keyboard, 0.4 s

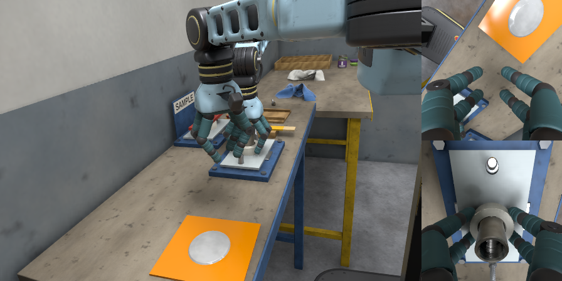R 67 335 782, 1 100 3, 93 0 -37, 41, tips 19 -29 130, 19 29 131, -19 29 131, -19 -28 130. L 0 244 560, 1 100 0, -95 1 -32, 23, tips 19 20 131, 19 -20 131, -19 -20 131, -19 20 131. Base. Camera 378, -4 37 93, 100 10 0

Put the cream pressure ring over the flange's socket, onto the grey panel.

R> z7 thumb 0 -17 2 index -1 23 5 middle -1 23 5 ring -1 -20 4
